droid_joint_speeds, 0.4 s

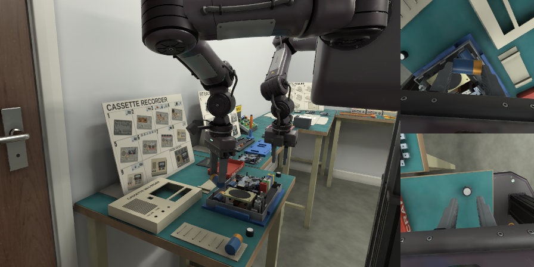R joints 96 43 -140 133 -61 -27 84, 250 -237 851, -1 -17 -98, -100 1 0, 30. L joints 85 30 -110 114 -71 -14 42, 358 91 882, 0 0 -100, 77 -64 0, 47. Torso joints 789. Base. Camera 63 758 1183, 46 -86 -24, -88 -48 3

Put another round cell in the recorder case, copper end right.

[0.00, 0.00, 0.00, 0.00, 0.00, 0.00, 0.00, 0.72, 0.07, -0.50, -0.15, -0.26, 0.15, 0.12, -1.49, 0.66, -0.001, 0.000, 0.000, 0.000]
